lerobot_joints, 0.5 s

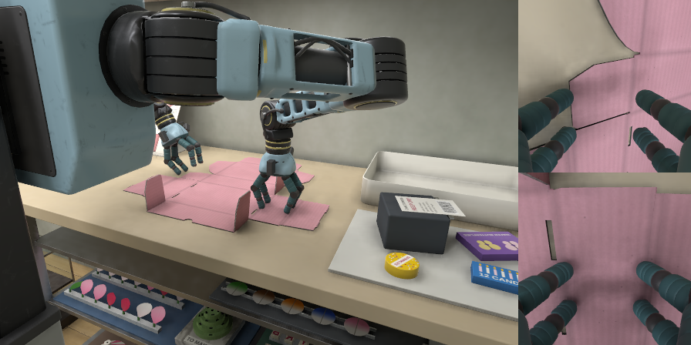R joints 86 46 -107 102 -98 71 -34, 460 -192 867, 0 -1 -100, 2 -100 1, 50, tips 19 -33 131, 19 33 131, -19 33 131, -19 -33 131. L joints 69 39 -81 70 -76 66 -67, 561 148 888, 1 -51 -86, 2 -86 51, 50, tips 18 33 131, 19 -33 131, -19 -33 131, -19 33 131. Torso joints 725. Base. Camera -280 -494 1223, 85 41 -33, 43 -90 1
{"right_j1.pos": 85.7, "right_j2.pos": 46.4, "right_j3.pos": -106.8, "right_j4.pos": 101.6, "right_j5.pos": -97.5, "right_j6.pos": 71.3, "right_j7.pos": -34.2, "right_grip.pos": 45, "right_thumb_x.pos": 18.6, "right_thumb_y.pos": -32.8, "right_thumb_z.pos": 130.7, "right_index_x.pos": 18.6, "right_index_y.pos": 33.4, "right_index_z.pos": 131.0, "right_middle_x.pos": -18.6, "right_middle_y.pos": 33.0, "right_middle_z.pos": 130.9, "right_ring_x.pos": -18.6, "right_ring_y.pos": -32.8, "right_ring_z.pos": 131.0, "left_j1.pos": 69.1, "left_j2.pos": 39.1, "left_j3.pos": -80.8, "left_j4.pos": 69.8, "left_j5.pos": -75.7, "left_j6.pos": 66.2, "left_j7.pos": -66.6, "left_grip.pos": 44, "left_thumb_x.pos": 18.2, "left_thumb_y.pos": 32.8, "left_thumb_z.pos": 131.1, "left_index_x.pos": 18.6, "left_index_y.pos": -33.0, "left_index_z.pos": 131.2, "left_middle_x.pos": -18.6, "left_middle_y.pos": -32.9, "left_middle_z.pos": 131.2, "left_ring_x.pos": -18.6, "left_ring_y.pos": 33.4, "left_ring_z.pos": 131.0, "t1.pos": 725.1, "forward.pos": 0.0, "left.pos": 0.0, "turn_left.pos": 0.0}

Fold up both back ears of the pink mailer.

{"right_j1.pos": 85.2, "right_j2.pos": 46.6, "right_j3.pos": -106.9, "right_j4.pos": 101.3, "right_j5.pos": -97.6, "right_j6.pos": 70.5, "right_j7.pos": -34.6, "right_grip.pos": 43, "right_thumb_x.pos": 18.5, "right_thumb_y.pos": -33.0, "right_thumb_z.pos": 130.7, "right_index_x.pos": 18.6, "right_index_y.pos": 31.8, "right_index_z.pos": 131.0, "right_middle_x.pos": -18.6, "right_middle_y.pos": 33.9, "right_middle_z.pos": 131.3, "right_ring_x.pos": -18.6, "right_ring_y.pos": -33.7, "right_ring_z.pos": 131.0, "left_j1.pos": 70.9, "left_j2.pos": 35.6, "left_j3.pos": -81.3, "left_j4.pos": 70.9, "left_j5.pos": -77.4, "left_j6.pos": 65.9, "left_j7.pos": -61.3, "left_grip.pos": 44, "left_thumb_x.pos": 18.1, "left_thumb_y.pos": 32.9, "left_thumb_z.pos": 131.1, "left_index_x.pos": 18.6, "left_index_y.pos": -33.1, "left_index_z.pos": 130.9, "left_middle_x.pos": -18.6, "left_middle_y.pos": -33.1, "left_middle_z.pos": 131.1, "left_ring_x.pos": -18.6, "left_ring_y.pos": 33.1, "left_ring_z.pos": 131.5, "t1.pos": 724.7, "forward.pos": 0.2, "left.pos": -0.1, "turn_left.pos": 0.0}
